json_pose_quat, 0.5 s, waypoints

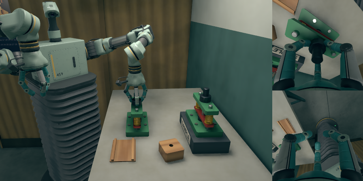R 412 -256 290, 1 0 -100, -100 -1 -1, 35, tips 0 -26 146, 22 13 147, -22 13 146. L 513 143 142, 1 2 -100, -95 -31 -1, 40, tips 0 28 146, 24 -16 146, -24 -13 146. Base. Camera 1150 -477 563, -66 64 -38, 70 71 -3
{"right": {"position": [0.412, -0.256, 0.290], "rotation": [0.003, -0.710, 0.705, -0.001], "gripper": 0.035, "thumb": [0.000, -0.026, 0.146], "index": [0.022, 0.013, 0.147], "middle": [-0.022, 0.013, 0.146]}, "left": {"position": [0.513, 0.143, 0.142], "rotation": [0.012, -0.809, 0.588, 0.004], "gripper": 0.040, "thumb": [0.000, 0.028, 0.146], "index": [0.024, -0.016, 0.146], "middle": [-0.024, -0.013, 0.146]}, "base": [0.000, 0.000, 0.000]}

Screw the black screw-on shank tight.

{"right": {"thumb": [0.000, -0.025, 0.146]}, "left": {"position": [0.514, 0.143, 0.143], "rotation": [0.012, -0.636, 0.771, 0.002], "gripper": 0.025, "thumb": [0.000, 0.000, 0.132], "index": [-0.009, 0.005, 0.124], "middle": [0.010, 0.003, 0.125]}, "base": [0.000, 0.000, -0.001]}
